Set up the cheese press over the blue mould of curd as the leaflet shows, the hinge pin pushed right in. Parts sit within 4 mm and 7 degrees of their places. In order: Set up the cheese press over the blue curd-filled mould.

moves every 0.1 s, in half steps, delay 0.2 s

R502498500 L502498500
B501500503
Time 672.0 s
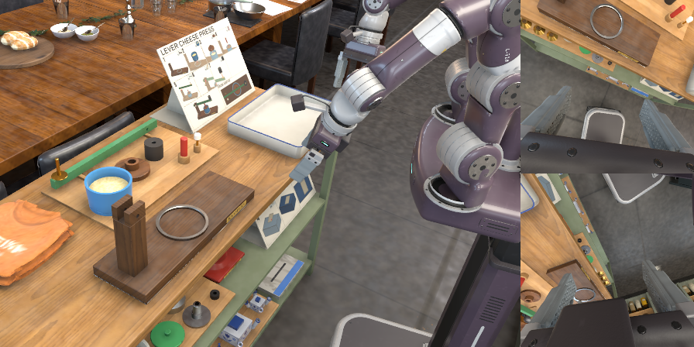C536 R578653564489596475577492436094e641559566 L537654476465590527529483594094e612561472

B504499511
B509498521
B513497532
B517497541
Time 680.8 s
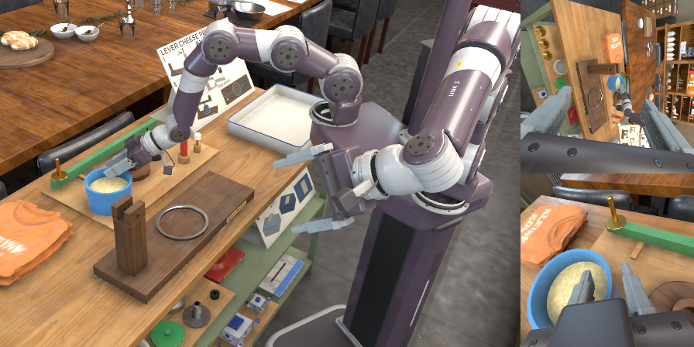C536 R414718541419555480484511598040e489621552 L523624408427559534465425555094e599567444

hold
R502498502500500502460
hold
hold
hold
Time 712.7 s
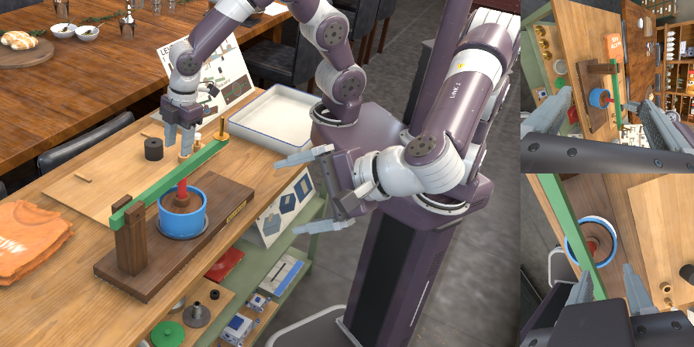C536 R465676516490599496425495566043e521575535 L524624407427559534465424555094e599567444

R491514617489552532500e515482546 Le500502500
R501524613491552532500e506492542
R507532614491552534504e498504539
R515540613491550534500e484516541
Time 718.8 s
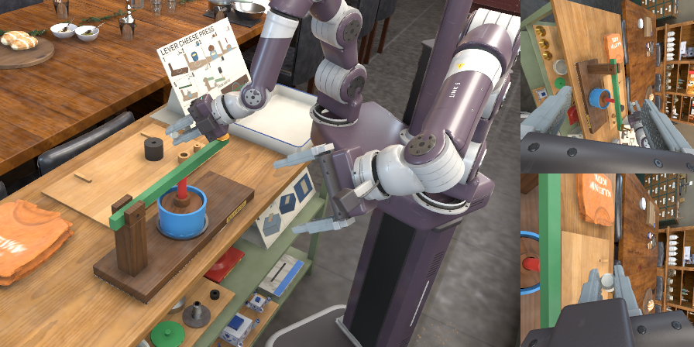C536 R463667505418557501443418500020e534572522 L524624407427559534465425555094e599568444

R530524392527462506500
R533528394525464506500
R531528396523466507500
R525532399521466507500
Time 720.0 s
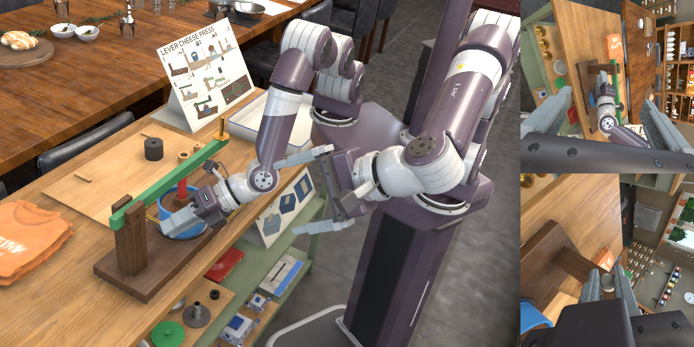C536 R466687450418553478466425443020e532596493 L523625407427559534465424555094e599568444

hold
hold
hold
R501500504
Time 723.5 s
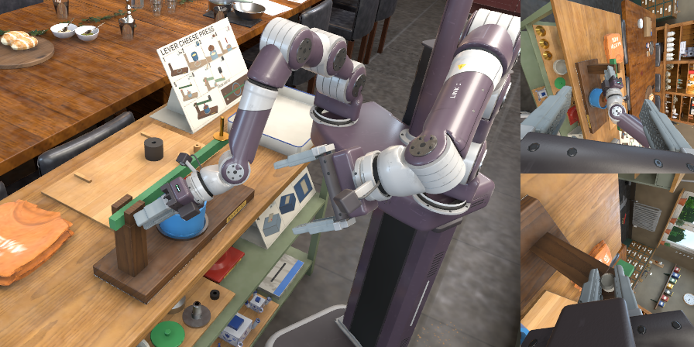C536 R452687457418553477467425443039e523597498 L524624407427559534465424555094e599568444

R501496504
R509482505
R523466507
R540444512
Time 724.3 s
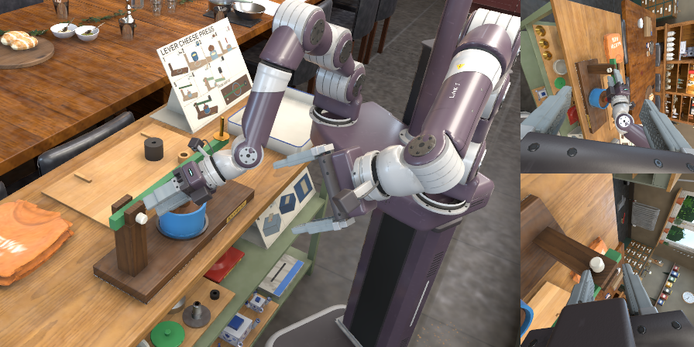C536 R461674461418553478465424446050e532583506 L524624407427559534465424555094e599568444

R473488617467552481507
R467498618467552483500
R465502616465554485506
R463506617466554489500
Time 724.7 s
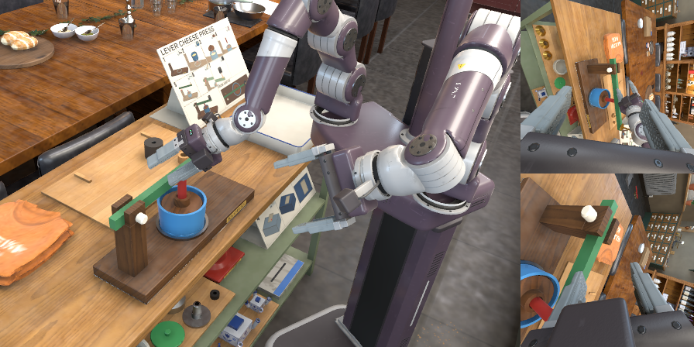C536 R458669485422562493440422482062e531575518 L523624407427559534465424555094e599568444

R461510615467554493506
R461516615465556497500
R460518613464556499507
R462524613464554501500
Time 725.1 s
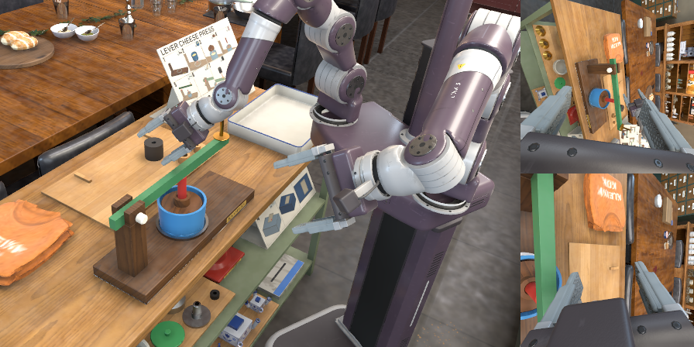C536 R450671510426567506437428528074e525575528 L524624407427559534465424555094e599568444

R464528611466552505504
R466532610465552507500
R470538608465552509500e451528540 Le500502500
R476544607466550513500e451534540
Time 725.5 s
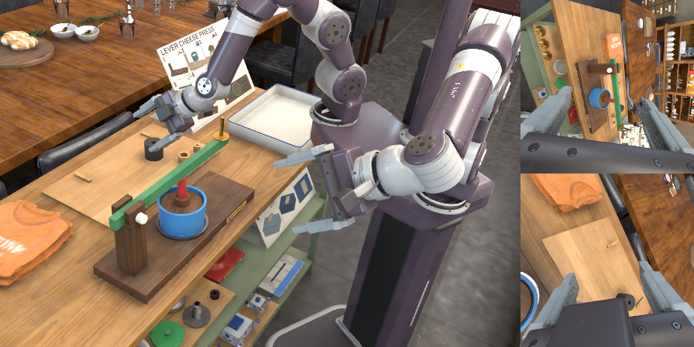C536 R441677534429569517458440568085e517579537 L523624407427559534465424555094e599568444

R479550606464550517500e454544543 Le498498498
R487556603464548519500e454550547
R495560600467544521500
R504566594469542523500
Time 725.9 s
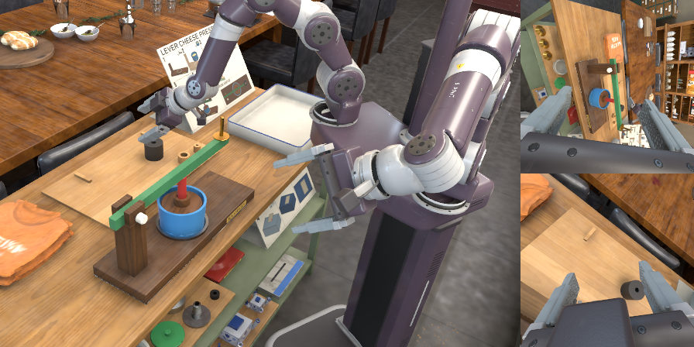C536 R437686554430567524490457590085e509585544 L523624408427559534465424555094e599568444

R513572589469540523500
R522574580471536523500
R526570569475532522500
R527558548483524519500
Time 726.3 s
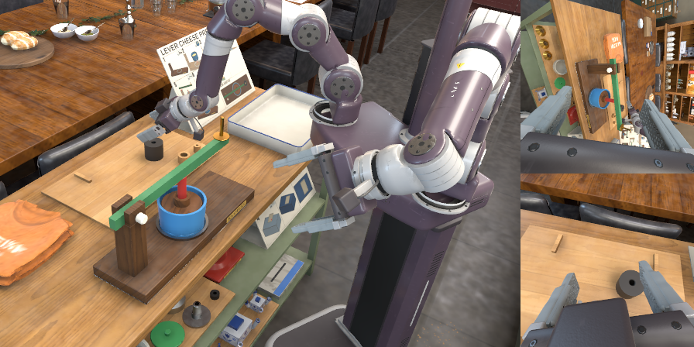C536 R437701575429563531525482595085e500598555 L523624408427559534465425555094e599568444

R525540529490514512500
R516520512497508505500
R507504503
hold
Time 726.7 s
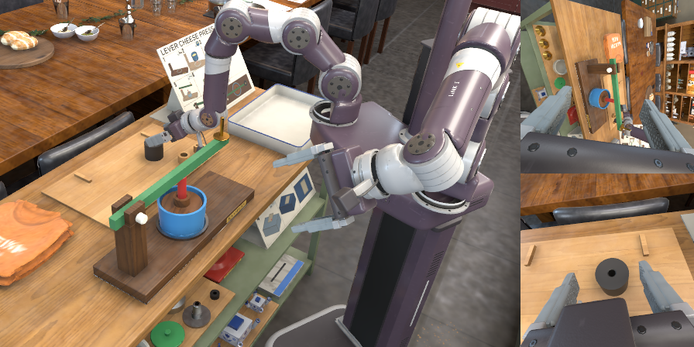C536 R442714586427558536543499590085e496611563 L523624408427559534465425555094e599568444

hold
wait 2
R504498499
hold
hold
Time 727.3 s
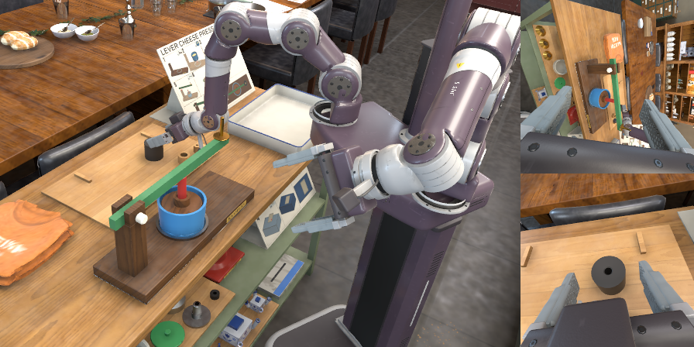C536 R443715586427558537545499589085e496612563 L523624408427559534465425555094e599568444

hold
R491516505498500502500
R479536511
R466554517
R457562521500498500500
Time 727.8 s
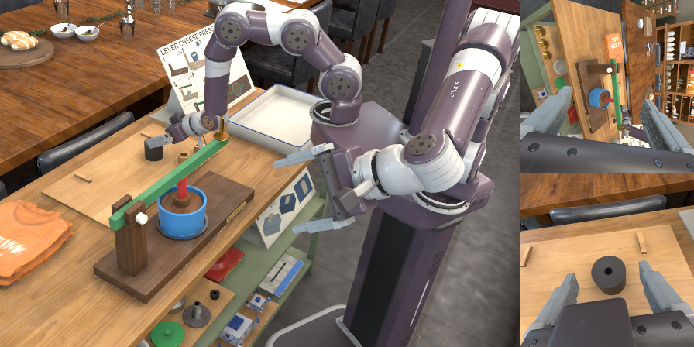C536 R442716587427557537545500589085e495614563 L524624408427559534465425555094e599568444

R464550517
R477532511
R491514505
hold
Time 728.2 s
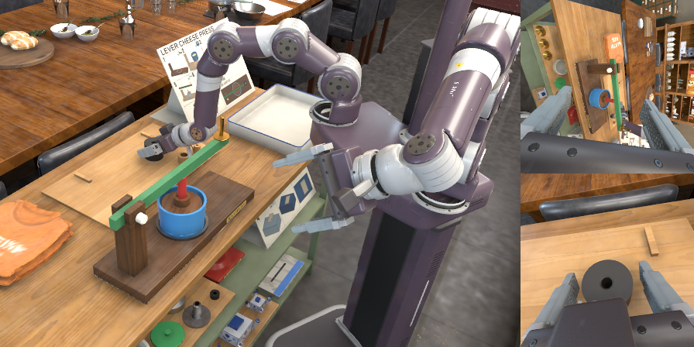C536 R433729591426557536544500590085e491629566 L523624408427559534465425555094e599568444

hold
R502498500500500502460
R502500500500500502460
R502498500500500500460
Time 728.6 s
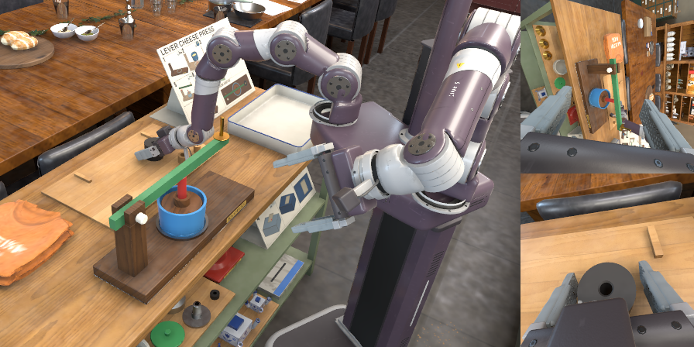C536 R432730591426557536544500590085e491630566 L523624408427559534465425555094e599568444

R502498500500500500490
R502498500500500500490
R502498500500500500490
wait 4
R502480500
R504458499
R507432493500496500500
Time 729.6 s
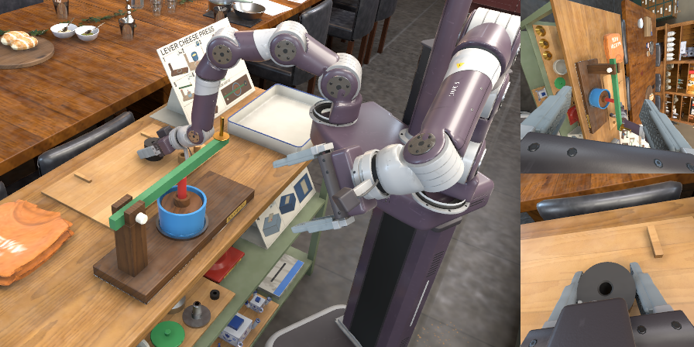C536 R432731591426557536544500590062e491630566 L523624408427559534465425555094e599568444

R518416483500490498500
R530408471499484496500
R537406464499478496500
R540410458499474496500
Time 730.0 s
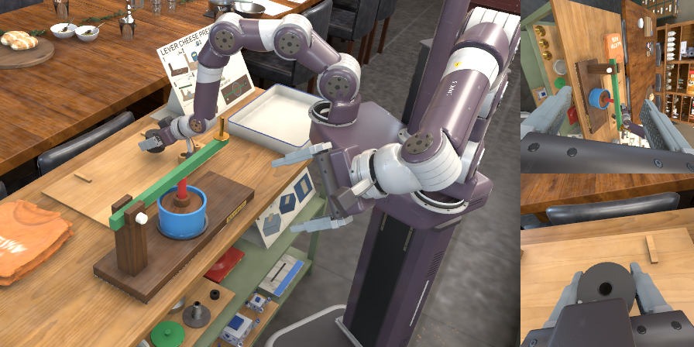C536 R434720590426559533541500591062e494618566 L523624408427559534464425555094e599568444

R542414455499470494500
R544414455499468494500
R546414453499466496500
R549416450499464496500
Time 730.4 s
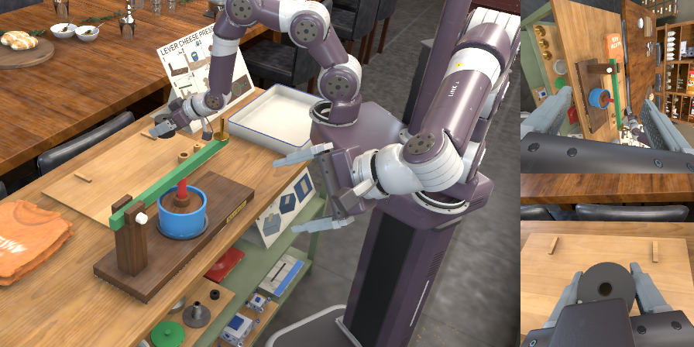C536 R444699579424563516520499598062e507593565 L523624408427559534465425555094e599568444

R551418448499462496500
R553422448498460498500
R555424445498458500500
R556426441498454502500
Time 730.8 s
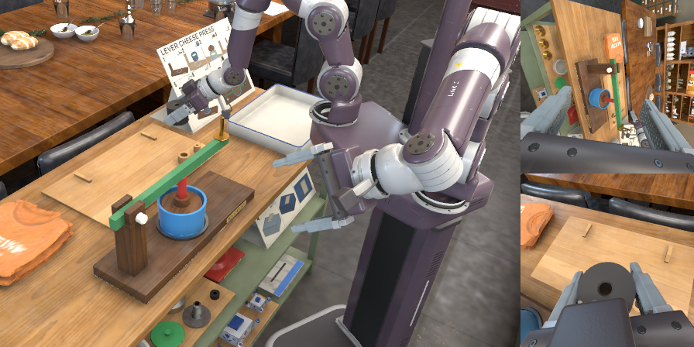C536 R454685569425566497496500600062e519580564 L523624408427559534465425555094e599568444

R560428439497450505500
R565436436495446505500
R571442433495442507500e554478494
R574454430493440509500e544490493
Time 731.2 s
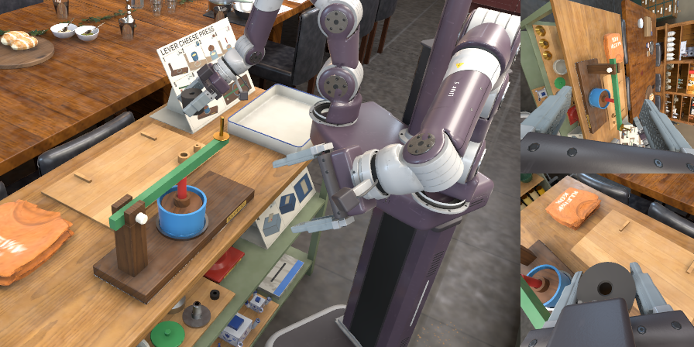C536 R468668554431565467458501591062e537566563 L523624408427559534465425555094e599568444

R577464432492440511500e528500496 Le500494498
R564478444493450509500e508504501
R545492461495464507500e491504505
R523496480497480505500e491506505
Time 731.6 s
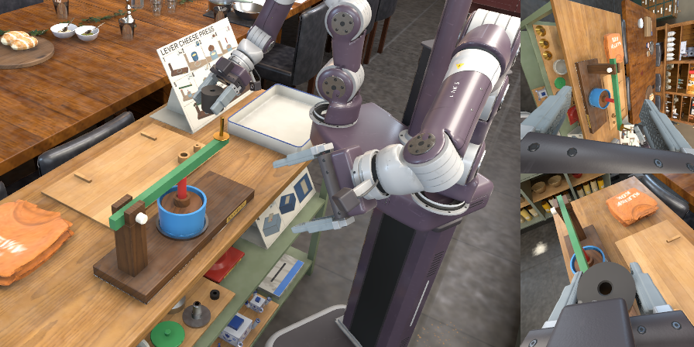C536 R483660539448558438424501565062e544565562 L523624408427559534465425555094e598567443

R510494497e498502500
Re504502499
hold
hold
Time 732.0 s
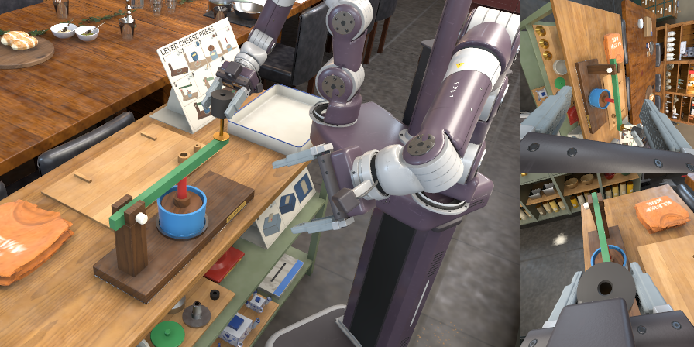C536 R487660535455556431416500555062e542566563 L523624408427559534465425555094e598567443

hold
hold
R504506501
R504518501502500498500
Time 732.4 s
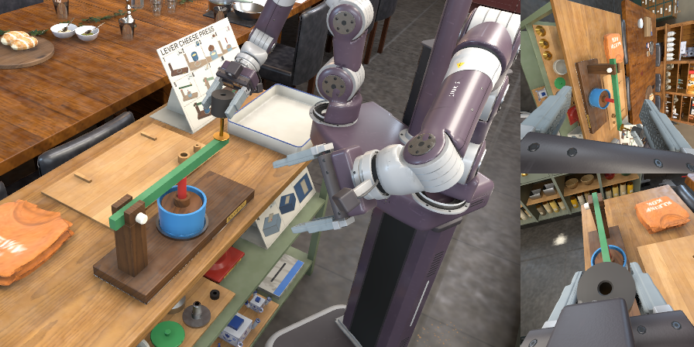C536 R487660535455556431416500555062e542566562 L523624408427559534465425555094e598567443

R505520503
R505522503
R504530501
R504538501
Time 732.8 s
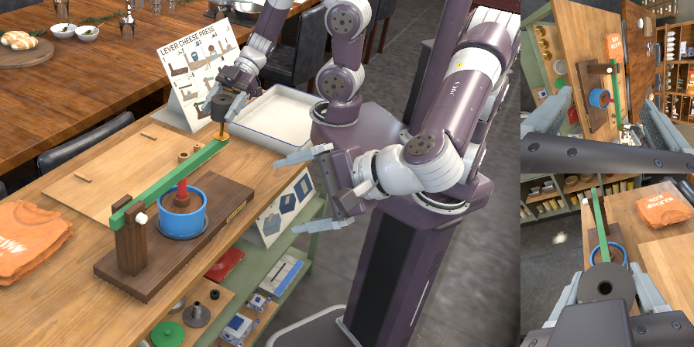C536 R487665535455557431416501555062e537569565 L523624408427559534465425555094e598567443

R505540503
R505538503
R505528503
R506516501
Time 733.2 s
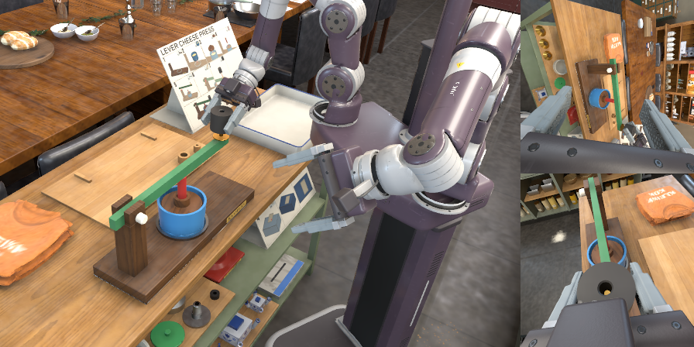C536 R487674535456557431416501554062e529575569 L523624408427559534465425555094e598567443

hold
R506498501
R504498499502500500500
hold
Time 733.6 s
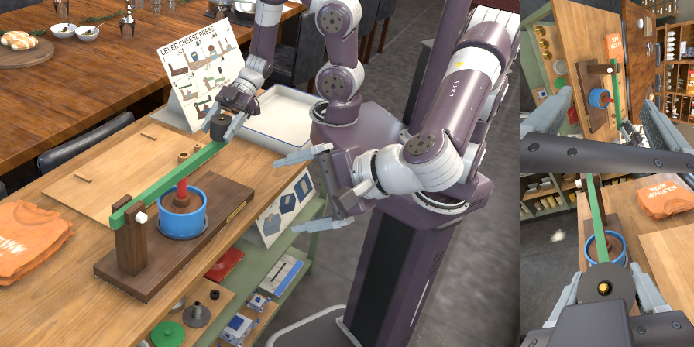C536 R487678536455557431416501555062e527577570 L523624408427559534465425555094e598567443

hold
R502492502
R502490502
R504490499
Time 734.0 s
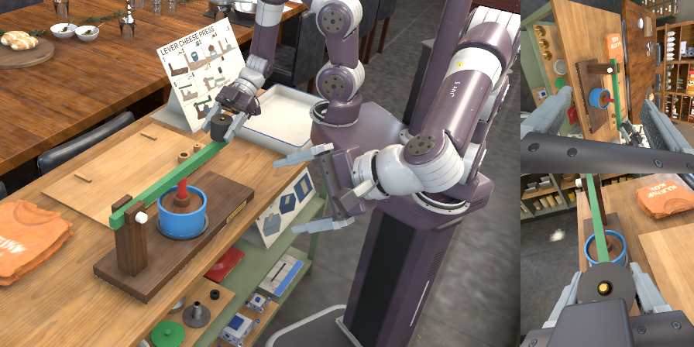C536 R488678535455557431416500555062e527577569 L523624408427559534465425555094e598567443

R506490499
R506494501
R504498501
R502500502
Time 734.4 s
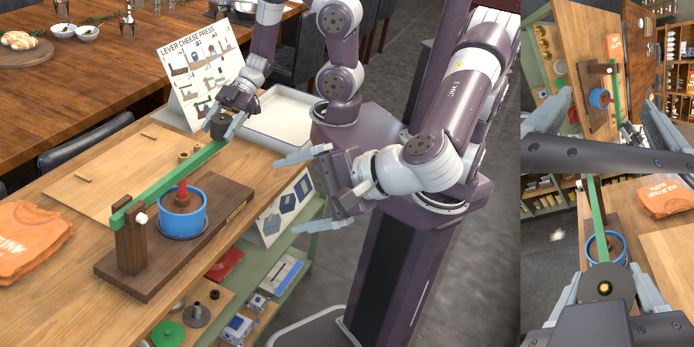C536 R488677535455557431416501555062e528576569 L523624408427559534465425555094e598567443

R502500502
hold
hold
hold
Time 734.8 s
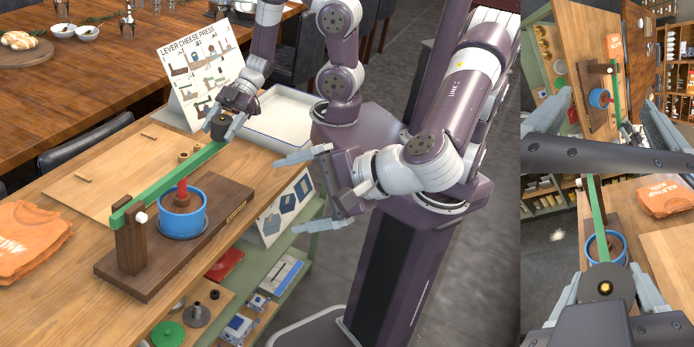C536 R488678535455557431416501555062e527577569 L523624408427559534465425555094e598567443

hold
R502500500500500500520
hold
hold
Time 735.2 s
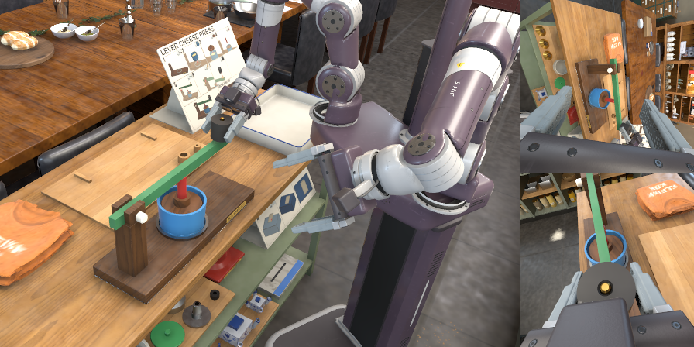C536 R488678535455557431416501555062e527577569 L523624408427559534465425555094e598567443

hold
R502498500
R502484500
R504466501
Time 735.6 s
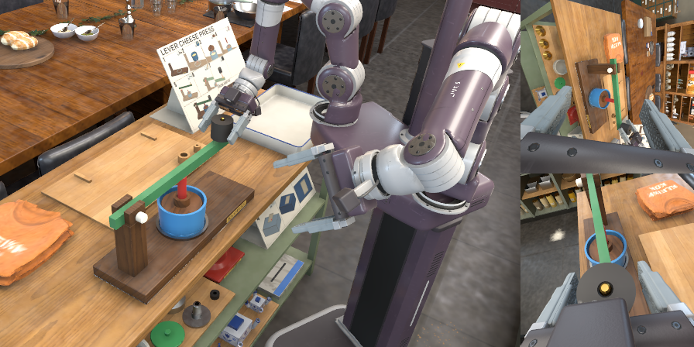C536 R488678535455557431416501555082e527577569 L523624408427559534465425555094e598567443

R504442501
R504424499
R504416497
R502414500
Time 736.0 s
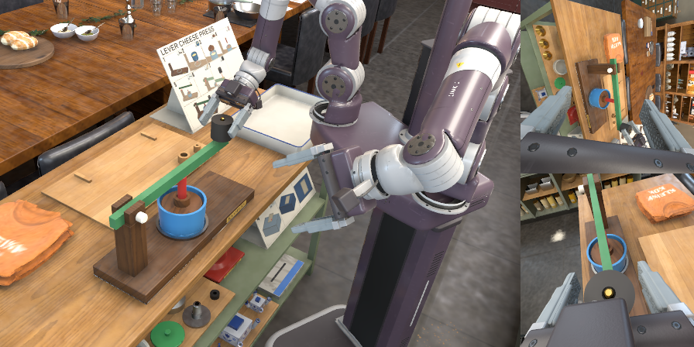C536 R488669535455557431416500555082e537569565 L523624408427559534465425555094e598567443

R502430500
R502452500
R500474500
hold
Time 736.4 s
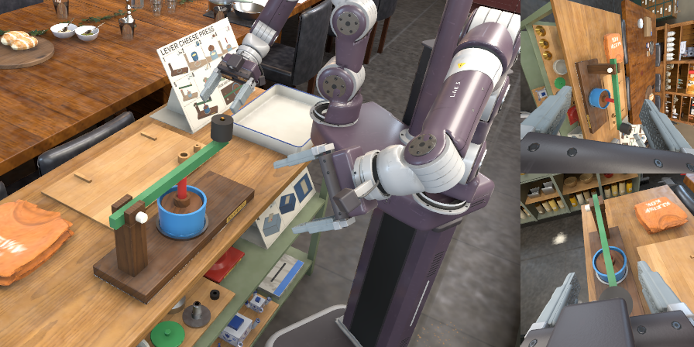C536 R488653535455558432417500555082e551562558 L524624407427559534465424555094e598567443

hold
hold
hold
hold
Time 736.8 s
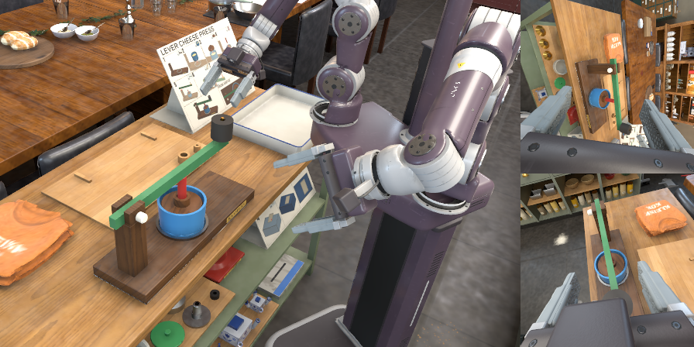C536 R488651535455557431416500555082e551562558 L523624408427559534465425555094e598567443

hold
hold
hold
hold
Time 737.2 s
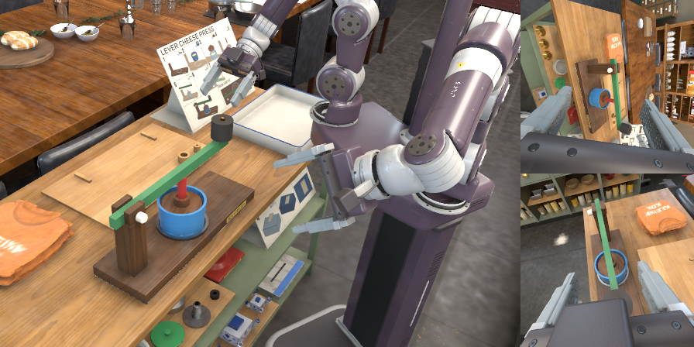C536 R488651535455557431416500555082e551562558 L524624407427559534465424555094e598567443

hold
hold
hold
hold
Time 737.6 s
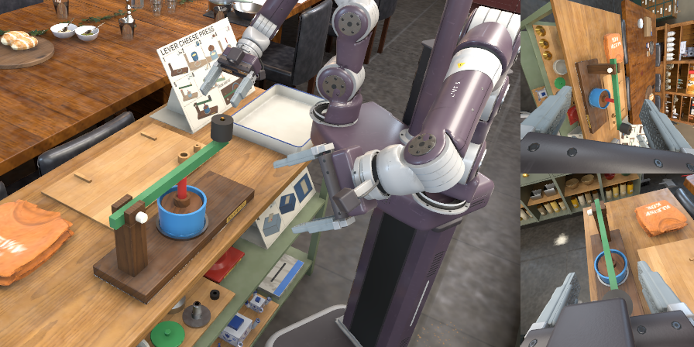C536 R488651535455557431416500555082e551562558 L524624408427559534465425555094e598567443

done
